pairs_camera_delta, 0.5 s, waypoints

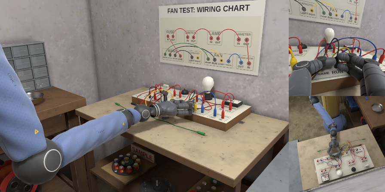R 214 40 1207, 86 -13 50, 52 23 -83, 3, tips 0 -14 159, 15 11 160, -15 12 160. Base. Camera 496, -4 -95 -32

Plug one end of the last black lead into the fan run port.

position x=-1 y=+1 z=+0 rotation rx=+0.2 ry=+0.0 rz=+0.1 grip=+14 thumb thumb_x=+0 thumb_y=-6 thumb_z=+0 index index_x=+0 index_y=+8 index_z=+1 middle middle_x=+0 middle_y=+8 middle_z=+0 | base forward=+0 left=+0 turn_left=+0.0
